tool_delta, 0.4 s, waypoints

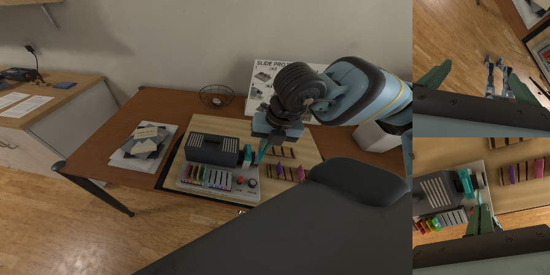R 177 336 264, 1 100 7, 98 0 -20, 2. L -396 122 61, 0 100 0, 91 0 41, 110. Base. Head -24 47. Camera 523, 0 73 68, 100 0 0

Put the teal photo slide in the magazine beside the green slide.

R455395503501504499501 L500500500500500500500 B500500500
